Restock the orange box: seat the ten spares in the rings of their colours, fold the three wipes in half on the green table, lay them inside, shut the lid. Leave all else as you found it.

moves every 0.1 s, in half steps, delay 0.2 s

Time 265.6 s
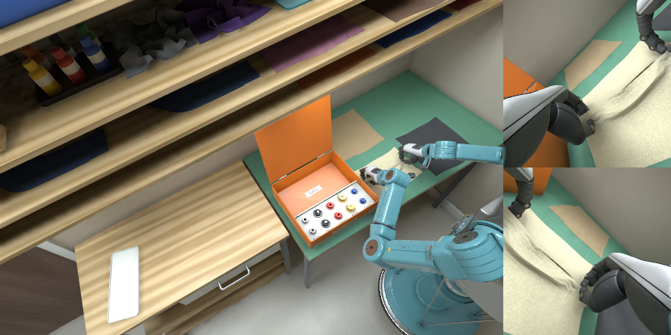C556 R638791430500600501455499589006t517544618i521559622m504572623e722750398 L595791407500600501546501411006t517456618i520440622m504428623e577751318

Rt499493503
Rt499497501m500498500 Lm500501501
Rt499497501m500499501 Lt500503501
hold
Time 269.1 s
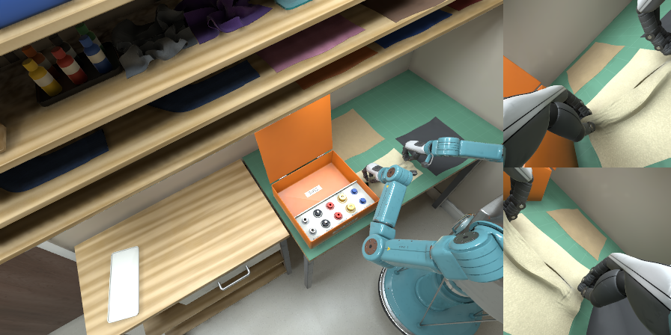C556 R638785430500600500455500589000t513547621i523551625m504556624e722749400 L595785407500600500546500411000t514457622i523445625m504441624e576750319

Rm500495500
R500500500t502493500i500508500m500502500 L500498500
R498498499t502488500i500508499m500509500 L500492500
R496498498t501483500i500509499m500514500 L502486501
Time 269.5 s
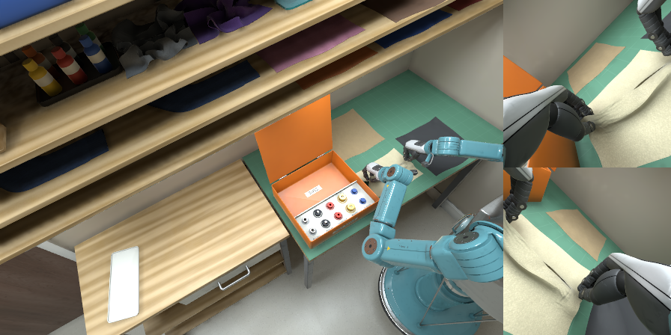C556 R638785430500600500455500589000t513543624i521552626m504553625e722749400 L595785407500600500546500411000t514456622i524446625m504441624e576750319

R496496498t500482500i500517500m500515500 L502478501
R495496497t500481500i500520500m500517500 L502474501
R495494497i500516500m500514500 L501472503
R495496497 L501472503
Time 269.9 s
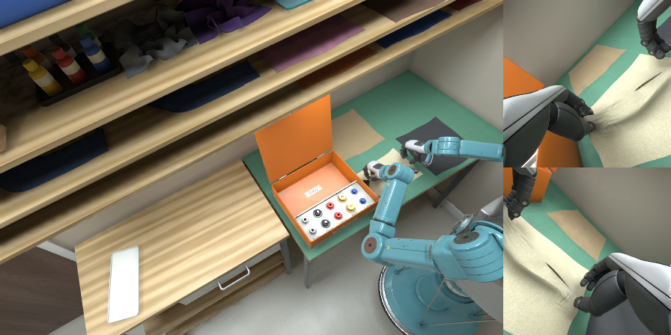C556 R638784430500600500455500589036t515521624i521572626m504572625e721749400 L595780407500600500546500411000t514456622i524446625m504441624e576749320

R494494499i500503500 L502472501
R494496499 L502472501
R495496497t500499500 L499476502
R496496498 L499480502
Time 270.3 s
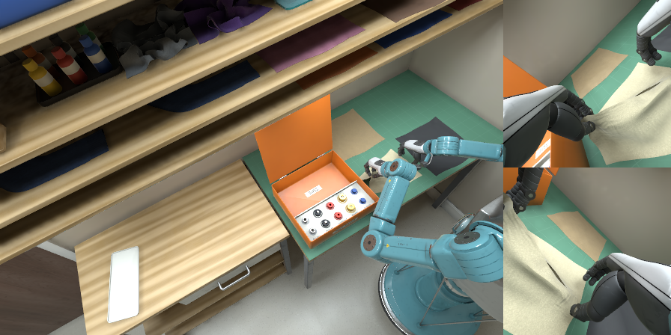C556 R636783429500600500455500589051t515514624i521580625m504581625e720749400 L595775407500600500546500411000t514456622i524446625m504441624e575749322

L502486501
R498498499 L502490501
hold
hold
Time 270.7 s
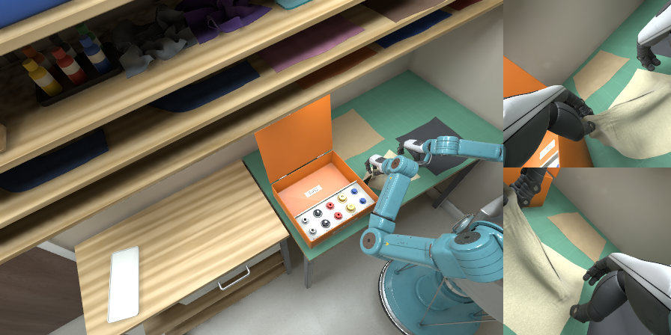C556 R636782429500600500455500589052t515513624i521580625m504581625e719749400 L595771408500600500546500411000t514456622i524446625m504441624e575748324

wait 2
R496504498t500497500i500504500m500503500
R493506496t500495500i500506500m500505500
R487510496
R485514495
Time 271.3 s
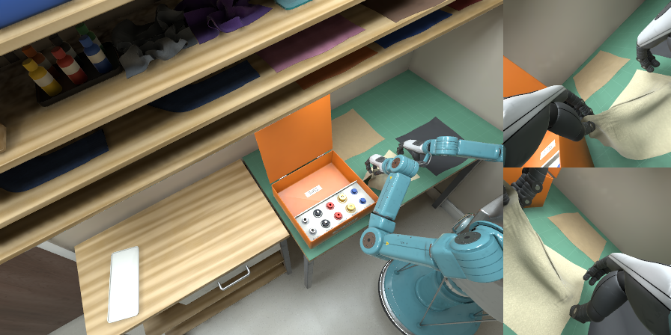C556 R635782429500600500455500589057t515511624i521583625m504583625e718749400 L595771408500600500546500411000t514456622i524446625m504441624e575748324

R487518496500498500500
R491520496
R496518498
R498516499
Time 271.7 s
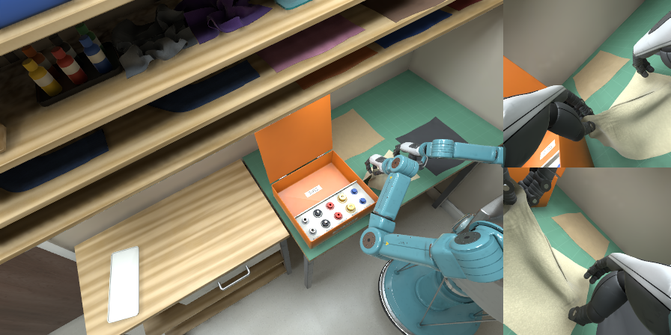C556 R632786428500600500454500589062t515509624i521586625m504586625e716750398 L595771408500600500546500411000t514456622i524446625m504441624e575748324

R498512499
R500510500
hold
hold
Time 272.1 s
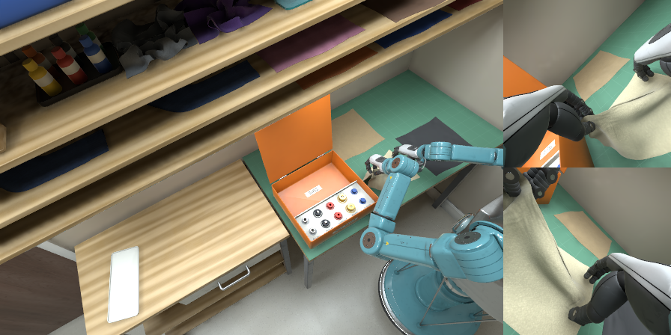C556 R632788428500600500454500589062t515509624i521586625m504586625e716750398 L595771408500600500546500411000t514456622i524446625m504441624e575748324

hold
R500502500
R500504500
R500506500
R500508500
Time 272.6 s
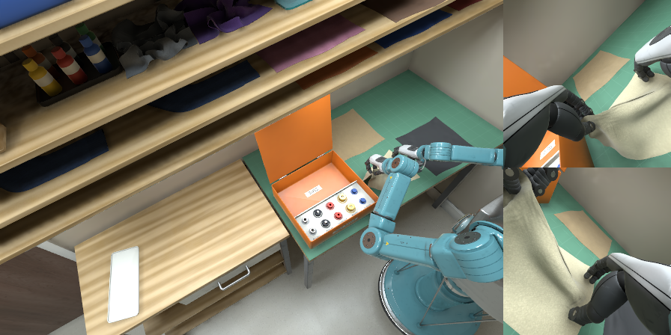C556 R632789428500600500454500589062t515509624i521586625m504586625e716750397 L595771408500600500546500411000t514456622i524446625m504441624e575748324

R498508499
R500508500
R500506500
R500508500
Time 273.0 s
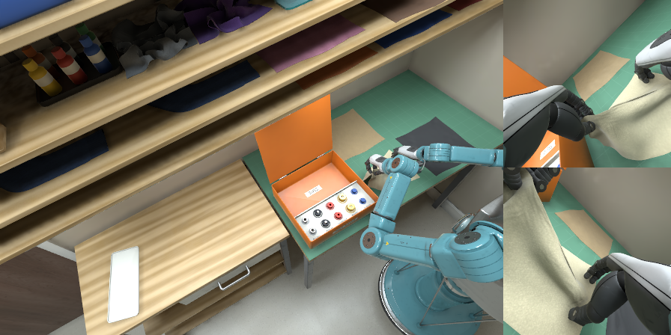C556 R632791428500600500454500589062t515509624i521586625m504585625e716751397 L595771408500600500546500411000t514456622i524446625m504441624e575748324

hold
Rm501501501
R503508499
Rt501500500
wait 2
Rm501502501 L496498498
L493494496
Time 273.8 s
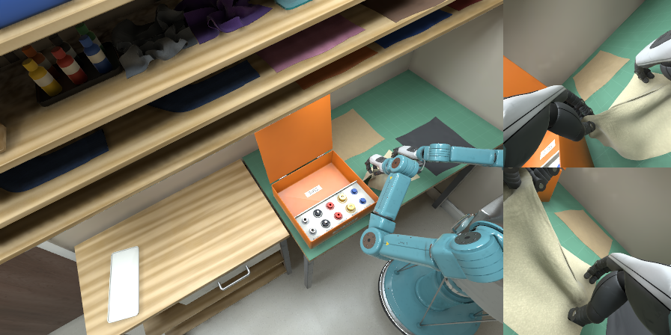C556 R632791428500600501454500589062t515508624i521586625m504585625e716751397 L595771407500600500546500411000t514456622i524446625m504441624e575748324

Rt500500501 L492492494
L492494494
L495496497
hold
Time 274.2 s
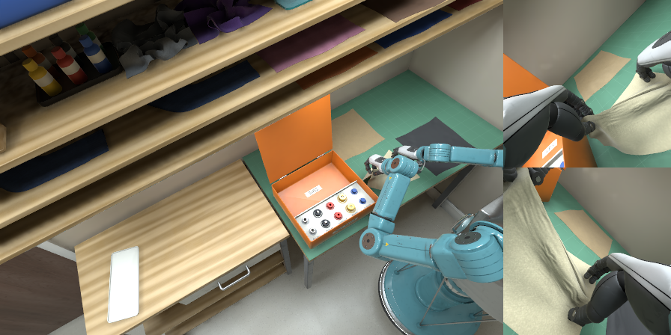C556 R632791428500600500454500589062t515508625i521586625m504585625e716751397 L594770406500600500546500411000t514456622i524445625m504441624e574747323

hold
R501508498m500503501
R501508498500500500500
hold
Rt500502499i500495500m500496500
Rm500495500
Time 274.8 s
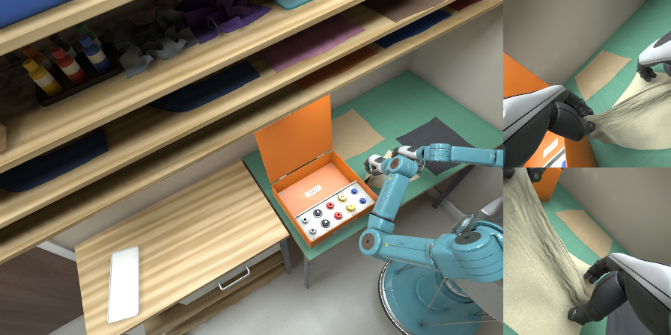C556 R632790428500600500454500589062t515508625i521586625m504585626e716751397 L594769406500600500546500411000t514456622i524445625m504441624e574747323

R501506498t500503500i500495500
R501506498t500505500i500495500m500495500
Rt500505500i500495500m500495500
R501508498i500495500m500495500
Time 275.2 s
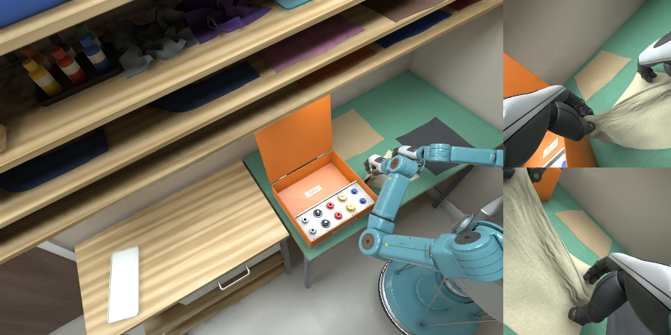C556 R632791428500600501454499589058t515509624i521581625m504584626e716751397 L594769406500600500546500411000t514456622i524445625m504441624e574747323

Rt500505500i500495500m500495500
Rt500505500i500495500m500498500
Ri500495500m500499500
Rt500505500i500495500
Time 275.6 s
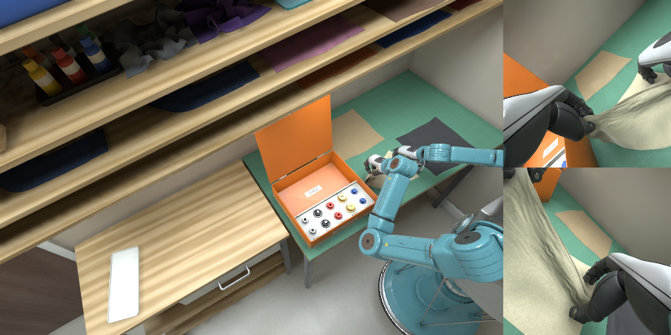C556 R632790428500600501454499589051t515512624i521574625m504582626e716751397 L594769406500600500546500411000t514456622i524445625m504441624e574747323

R503506499t500505500i500495500
Ri500495500m500499500
Rt500505500i500495500
Rt500505500i500494500
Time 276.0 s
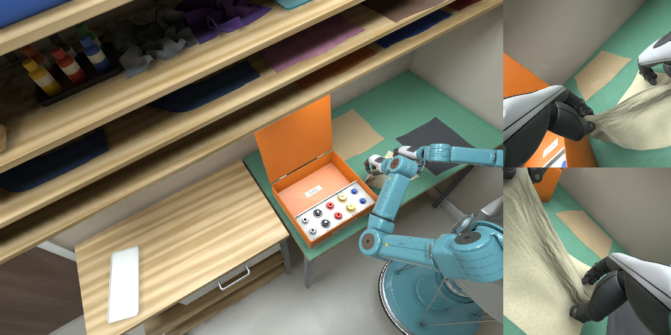C556 R632790428500600501454499589048t515513625i521569625m504582626e716751397 L594769406500600500546500411000t514456622i524445625m504441624e574747323

Rt500506500i500494500
R502508501i500494500
Rt500506500i500494500
Rt500502500i500493500
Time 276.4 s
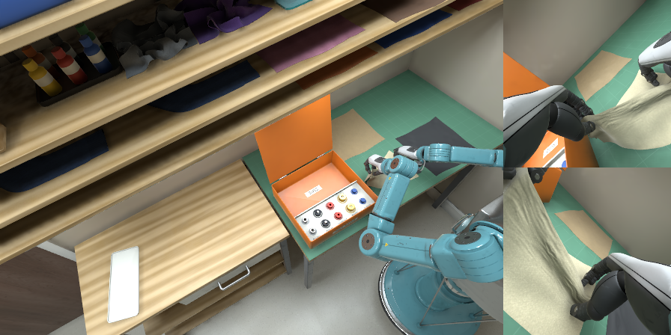C556 R632790428500600500454500589043t515515625i521563626m504583626e716751397 L594769406500600500546500411000t514456622i524445625m504441624e574747323

R503506499i500492499
Rt501507499i499494498m500497500
R502508496t501516497i499490496m500494499
Rt502524494i499486494m500491498
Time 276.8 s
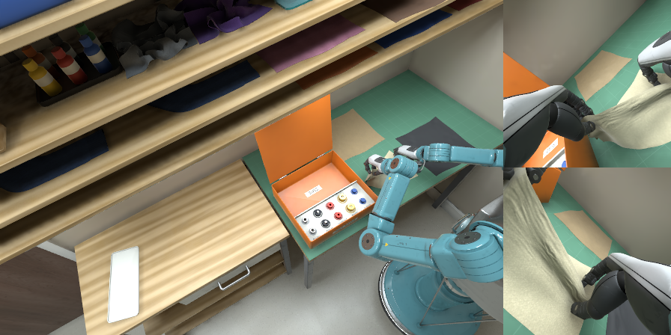C556 R632790428499600501454499589037t515517625i522558626m504581626e716751397 L594769406500600500546500411000t514456622i524445625m504441624e574747323

Rt502523494i499487494m500491498
R503506499t501515496i499490496m500492499
Rt501513496i499490496m500494499
R503506499t501513496i499488496m500496500
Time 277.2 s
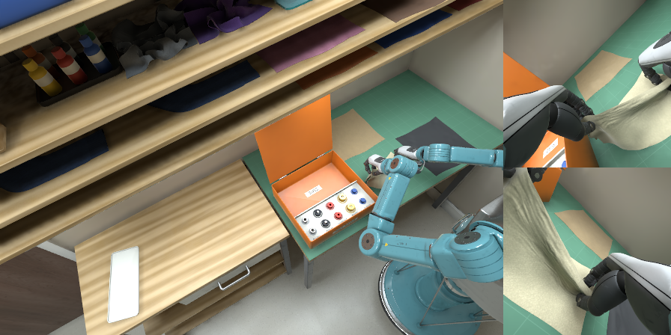C556 R632791428500600501454499589012t516534622i521548623m504574624e716751397 L594769406500600500546500411000t514456622i524445625m504441624e574747323

Rt502515495i499487495m500496499
Rt502516495i498486495m500496500
R503508499t502517494i499485494
Rt503518494i499484493m500497500
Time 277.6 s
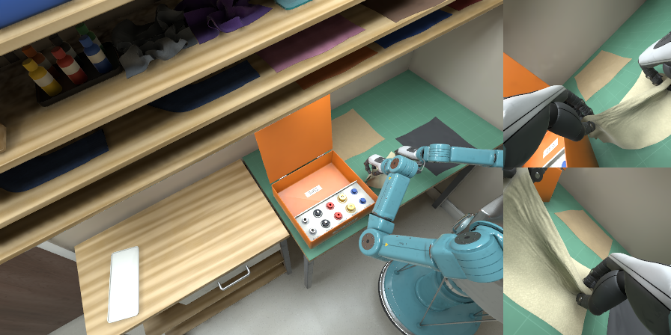C556 R632791428499600500454499589008t515535622i520548624m504567623e716751397 L594769406500600500546500411000t514456622i524445625m504441624e574747323

Rt502519493i498484492m500496499
hold
Rt502520493
hold
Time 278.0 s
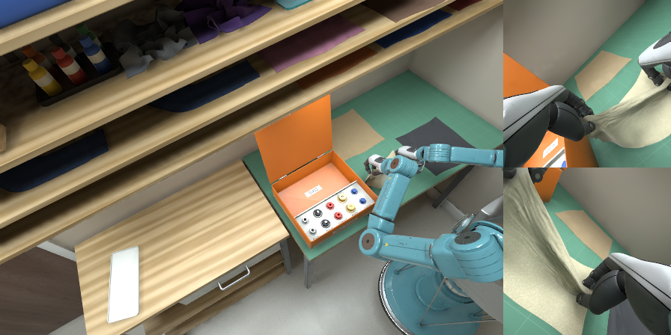C556 R632791428500600500454499589006t515534623i521547625m504564623e716751397 L594769406500600500546500411000t514456622i524445625m504441624e574747323

R503506499
Rm500498500
hold
hold
Rt502520493
hold
R502508501m501498499
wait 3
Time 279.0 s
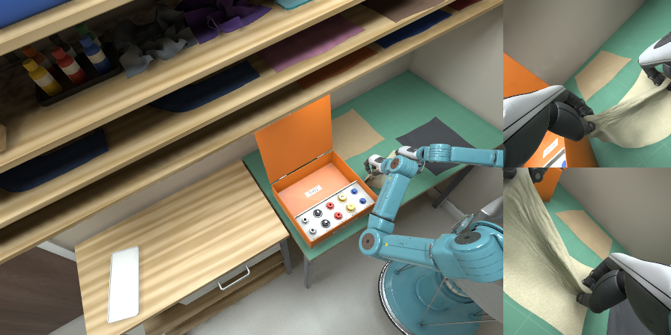C556 R632791428500600500454500589005t515535623i521548625m504562623e716751397 L594769406500600500546500411000t514456622i524445625m504441624e574747323

hold
hold
R502500501
R504492502 L499498502
R505482503 L499496502499500497500
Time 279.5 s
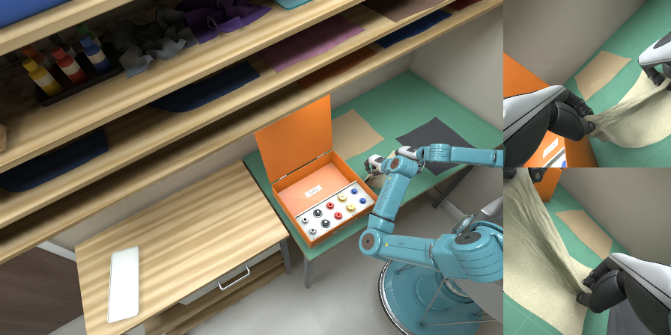C556 R632791428500600500454500589005t515536623i521549625m505562623e716751397 L594769406500600500546500411000t514456622i524445625m504441624e574747323

R505472503
R505468503 L500496500
R503468504 L499496502
R503468504 L499494502
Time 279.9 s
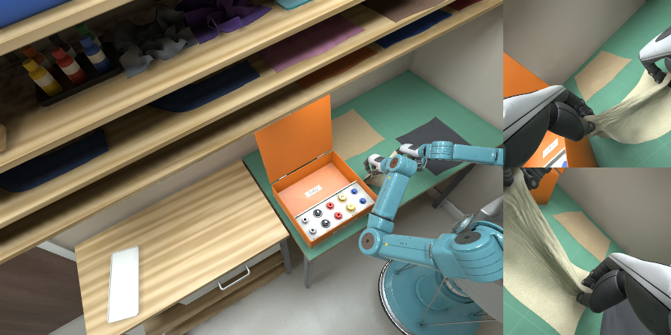C556 R633787428500600500454500589004t515536623i521549625m505562623e716750398 L594769407501600500546499411000t514456622i524446625m504441624e574747324

R504468502 L500496500
R504468502 L500496500
R504468502 L500496500
R505468503 L499494502
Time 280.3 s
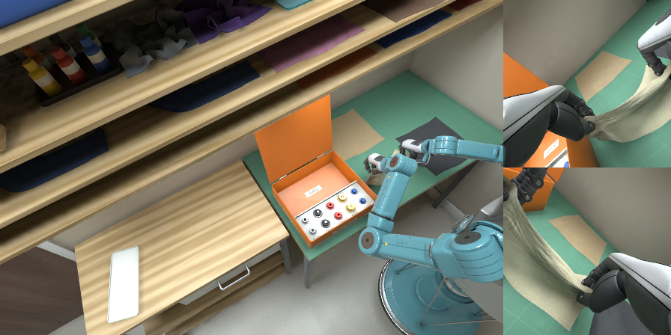C556 R634780429500600500454500589004t515536623i521549625m505562623e716749399 L594768407501600500546499411000t514456622i524446625m504441624e574747324

R504468500 L499494502
R504470500
R504470500 L500496500
R504472500 L500496500
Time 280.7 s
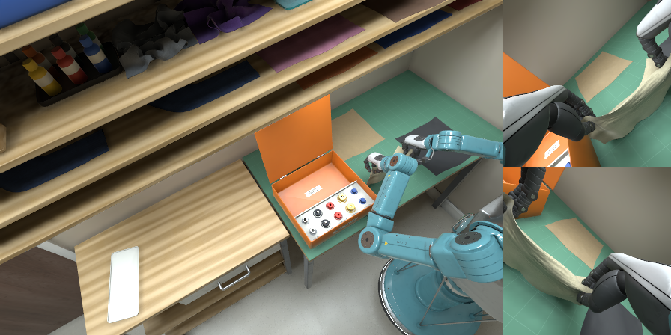C556 R635772429500600500454500589004t515536623i521549625m505562623e715747402 L594767407501600500546499411000t514456622i524446625m504441624e574746325

R504476500e497490512 L500496500
R502482501e497490512 L497496501
R502488501
hold
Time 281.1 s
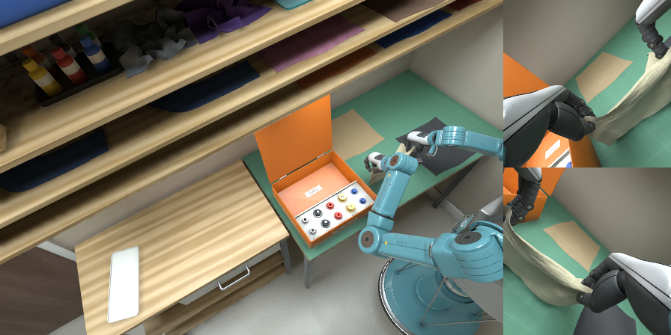C556 R635767429500600500454500589004t515536623i521549625m505562623e715746404 L594766407501600500546499411000t514456622i524446625m504441624e574746325

hold
hold
hold
hold
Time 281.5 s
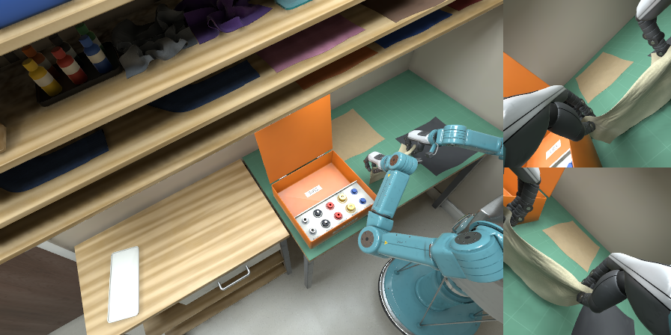C556 R635766429500600500454500589004t515536623i521549625m505561623e715746404 L593766407501600500546499411000t514456622i524446625m504441624e573746325

hold
hold
hold
R500492500 L500492500
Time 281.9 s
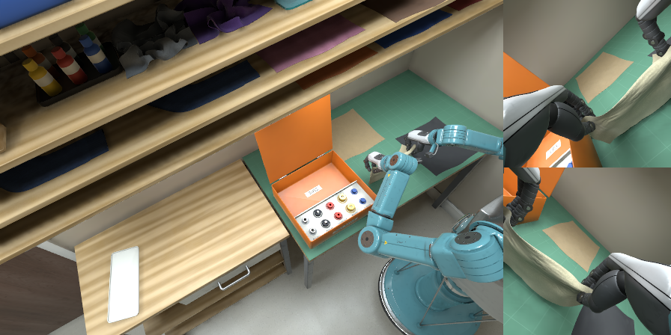C556 R635766429500600500454500589004t515536623i521549625m505561623e715746404 L593766407501600500546499411000t514456622i524446625m504441624e573746325

R500482500 L500484500501500503500
R498472504502500501500 L499472502503498504500
R496466507504498502500 L499466506505498504500
R493466514507498504500 L494468513509498504500
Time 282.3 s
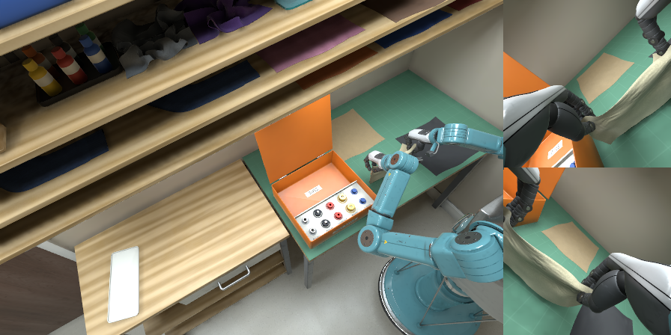C556 R635764429500600500454500589004t515536623i521549625m505561623e714745404 L593763407500600500546500411000t514456622i524446625m504441624e573746326

R490470520509498504500 L491474518511498505500
R486478524509500504500 L486480524511498505500
R484484528510500507500 L484486528511500505500e491488509
R482490531510500507500 L482492531511500505500
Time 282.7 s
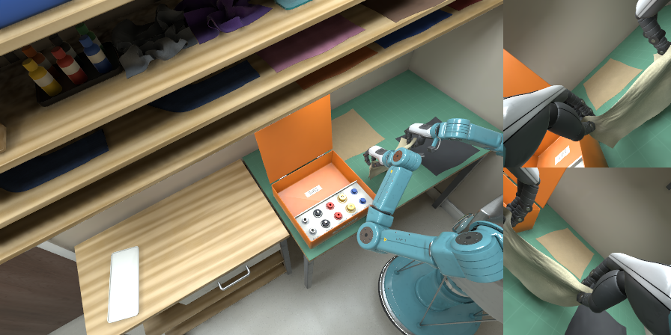C556 R634757432497600506453494588004t515536623i521549625m505561623e713743407 L592757410496600507547507412000t514456622i524446625m504441624e573744328

R481496533511500505500 L482496531510500507500
R481500533511500505500 L482502531510500507500
R482504531513500506500 L483504530511500505500
R484506528511500505500 L485506526509500504500
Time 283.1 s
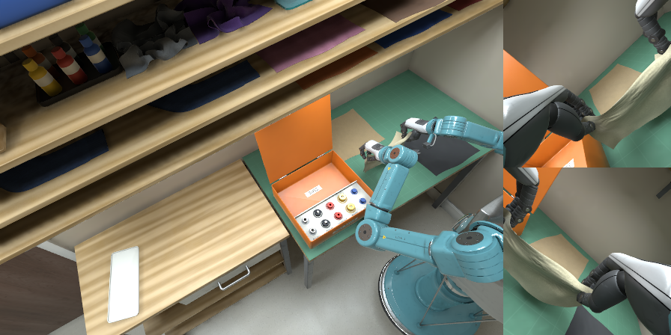C556 R629756440493599514454485587004t515536623i521549625m505561623e711741408 L587756418491599514547517413000t514456622i524446625m504441624e572742330

R487506522509500504500 L487506522509502504500
R489506517506500505500 L489506517
R494506513 L493506510504500502500
R497504505502500501500 L497504505
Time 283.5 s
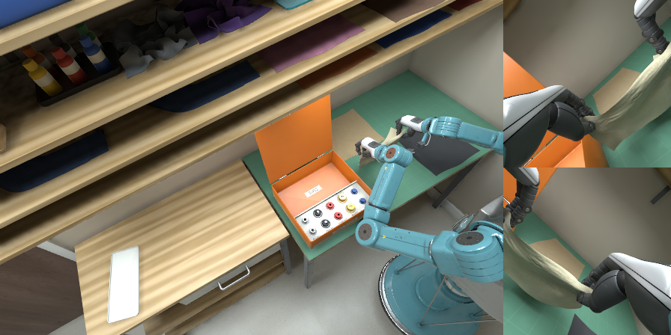C556 R626757446489597520454477586004t515536623i521549625m505561623e711742408 L584757423489597520546523414000t514456622i524446625m504441624e572742330

R499500502 L499502502502500501500
hold
hold
hold
